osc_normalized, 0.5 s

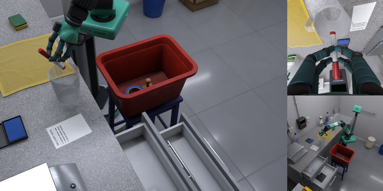R 119 -596 1147, -38 -40 -83, 67 -74 5, 0, tips 18 -8 146, 18 5 146, -18 14 147, -18 -15 147. Camera 618 -1285 1911, -14 62 -77, 96 28 5

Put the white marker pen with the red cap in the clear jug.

[0.004, -0.002, -0.365, 0.000, 0.000, 0.000, 1.00, 0.000, 0.000, 0.000, 0.000, 0.000, 0.000, 0.000, 0.000, 0.000, 0.000, 0.000, 0.000]
